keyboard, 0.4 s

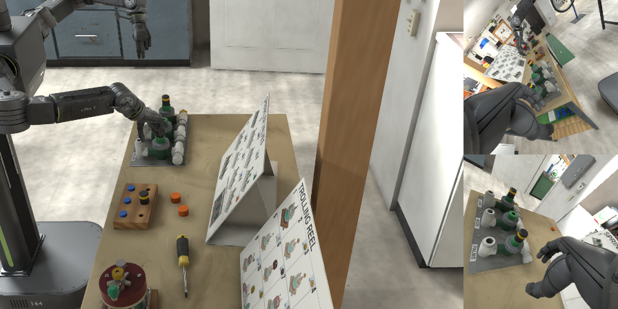R -248 839 1330, 0 100 1, 71 -1 70, 46, tips 12 10 105, 20 68 105, 5 69 105, -9 34 55, -18 32 50. L -357 792 1858, 1 100 0, -29 0 96, 31, tips 13 -17 105, 20 -61 105, 6 -61 105, -9 -34 55, -18 -32 50. Base. Camera 995, 0 56 83, 100 -1 0

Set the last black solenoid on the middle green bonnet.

R> a2 f26 s86 q6 l1
